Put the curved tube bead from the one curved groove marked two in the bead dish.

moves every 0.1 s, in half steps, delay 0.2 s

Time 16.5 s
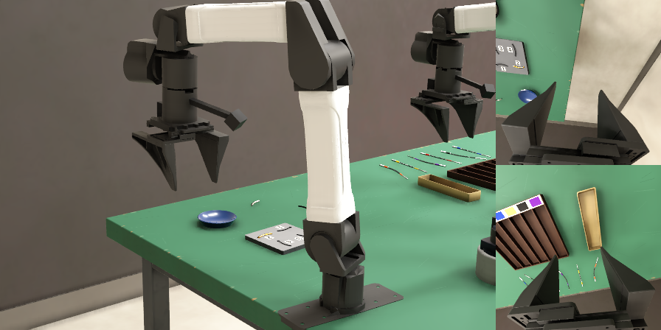C515 R620602688500600498415499447075 L482591569501600501416501446075

hold
L503500501500504500500
L508498504500512500500
L514498510502522499500
L519500519502534499492
L526502531503546501500
L532504542505556502493
L539508554505562502500
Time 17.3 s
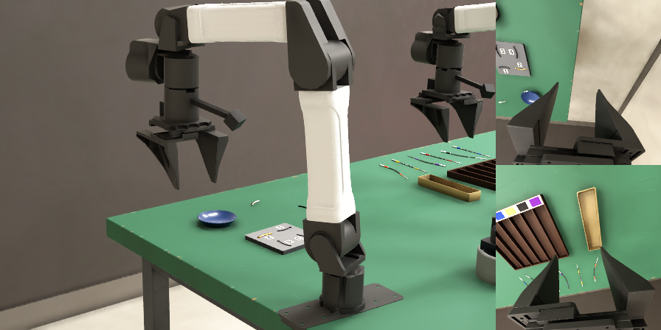C515 R620602688500600498415499447075 L483591570501600501413501451067

L543514565508564504492
L549528572505566502500
L557548575504566499493
L559560576501564497500
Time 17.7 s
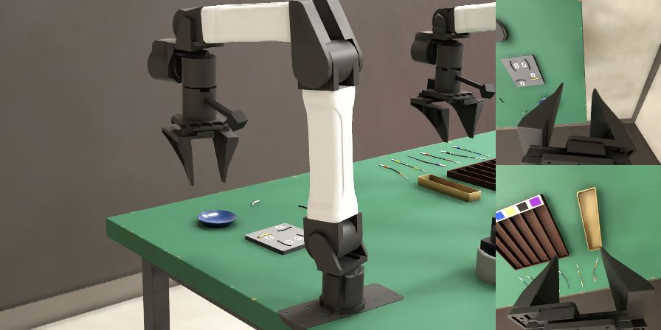C515 R620602688500600498415499447075 L488592576501600501404502474052

L558568579501564497493
L555570582504564499500
L553572583504564499492
L549578582504564499500
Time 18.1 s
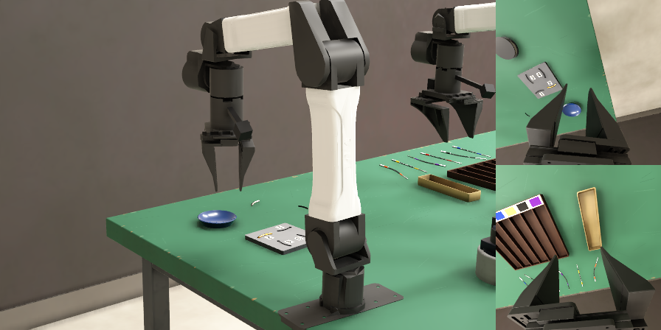C515 R620602688500600498415499447075 L496599586503600499400503502038

L545582579503564497493
L543582574503564497500
L540578569504564499500
L537574561504564499500
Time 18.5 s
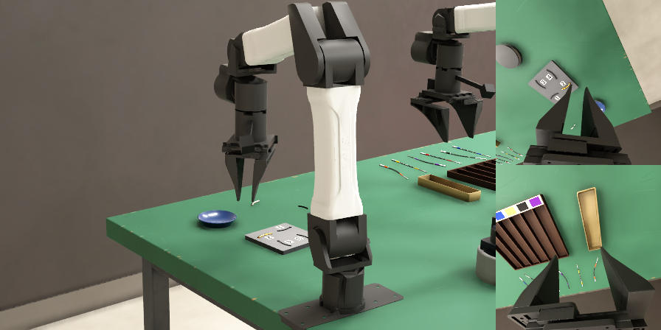C515 R620602688500600498415499447075 L504607595503600499404503529023

L534568554504566499500
L529562545503566497500
L524556536503566497500
L519548529503564497500
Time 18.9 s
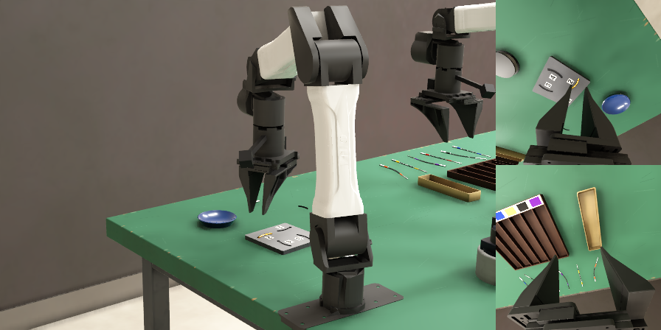C515 R620602688500600498415499447075 L509615603503600499415503553023

L517544524501560497500
L513538519501550497500
L512532515501538497500
hold
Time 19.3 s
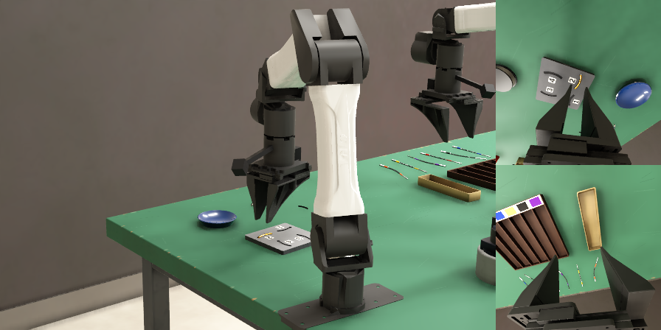C515 R620602688500600498415499447075 L511620606503600499431502572023

L506522506499518496500
hold
hold
L506516500497506497497
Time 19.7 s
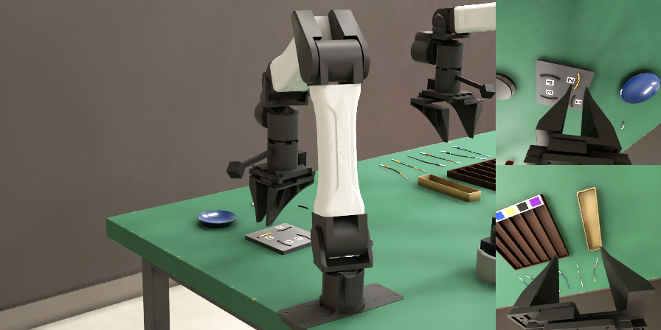C515 R620602688500600498415499447075 L511622608502600500439501579023

L506516498496506499500
L504520499496506499497
L502530499494506502500
L501542497494508502500
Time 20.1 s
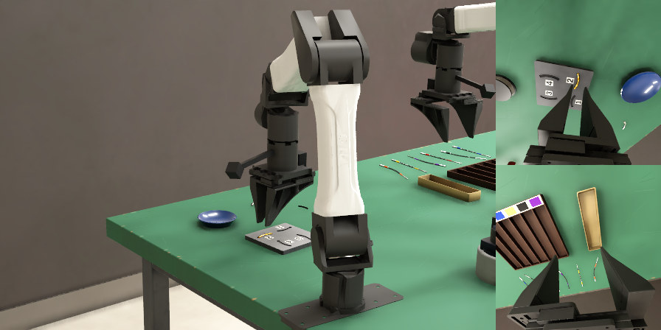C515 R620602688500600498415499447075 L511622608503600500440502580017

L499550498
L499556496
L499550498494506502500
L498542501
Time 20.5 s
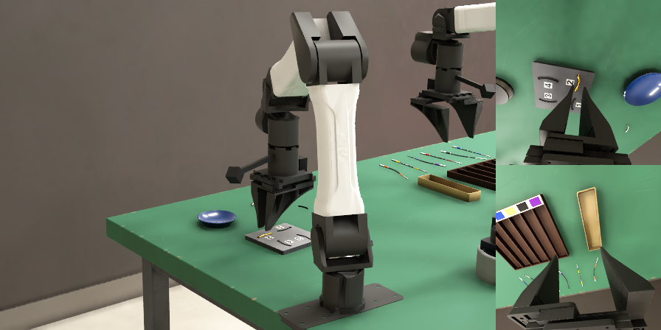C515 R620602688500600498415499447075 L512625608503600499441503581017

L499532503
hold
L499532503498504501497
hold
L499532503498502501497
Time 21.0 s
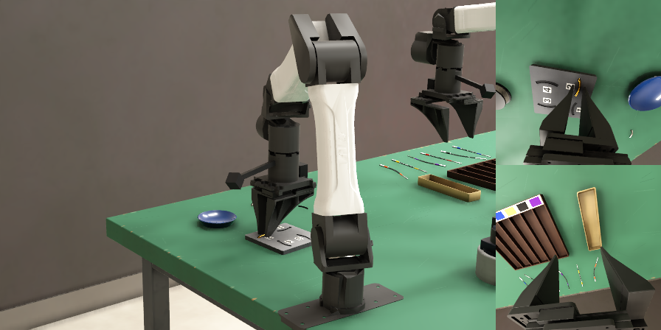C515 R620602688500600498415499447075 L512627608502600498442503581017

hold
L499532503498502501497
hold
L499532503498504501497
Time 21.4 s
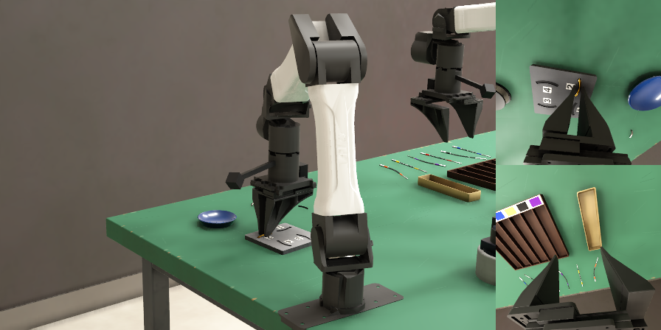C515 R620602688500600498415499447075 L512627608502600498442503581012

hold
L500532500
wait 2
L500502506503502501500
L498472511505502502500
L493452517
L485438522505504502500
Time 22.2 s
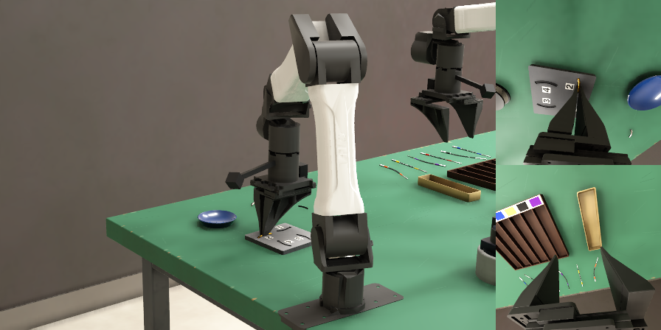C515 R620602688500600498415499447075 L511627608501600498442502581004

L459438546503504501500
L431452569502502499500
L409476584497502497500
L394508589492500494500
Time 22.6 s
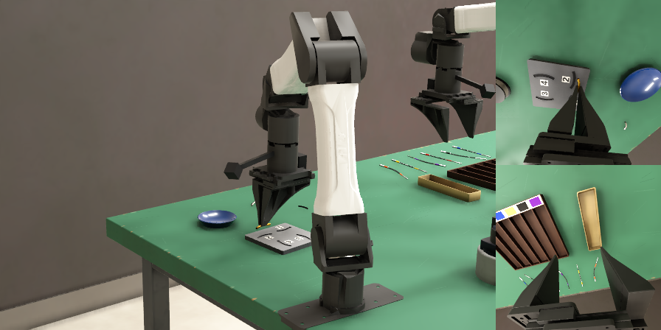C515 R620602688500600498415499447075 L510622611501600500442500582004

L401530580
L414536569
L440534551
L462528535
